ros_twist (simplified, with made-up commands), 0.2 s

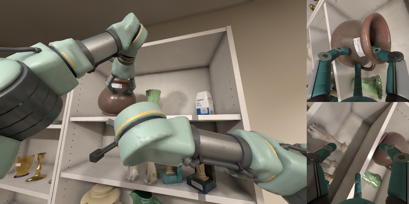R 454 206 193, 83 56 -8, 6 5 100, 116, tips 0 -66 147, 57 33 147, -57 33 147. L 504 281 393, 74 57 -35, 28 22 94, 55, tips 0 39 146, 29 -17 146, -29 -16 146. Camera 108 23 227, 95 24 21, 25 -97 0

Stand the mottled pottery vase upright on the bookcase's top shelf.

right_twist: {linear: {x: -0.068, y: -0.126, z: -0.097}, angular: {x: 0.03, y: -0.03, z: -0.15}}
right_gripper: {position: 0.115}
right_thumb: {thumb_x: 0.000, thumb_y: 0.000, thumb_z: 0.000}
right_index: {index_x: 0.000, index_y: 0.000, index_z: 0.000}
right_middle: {middle_x: 0.000, middle_y: 0.000, middle_z: 0.000}
left_twist: {linear: {x: 0.025, y: 0.018, z: 0.001}, angular: {x: 0.00, y: 0.02, z: 0.00}}
left_gripper: {position: 0.061}
left_thumb: {thumb_x: 0.000, thumb_y: 0.011, thumb_z: -0.001}
left_index: {index_x: 0.013, index_y: -0.007, index_z: 0.000}
left_middle: {middle_x: -0.009, middle_y: -0.007, middle_z: 0.000}
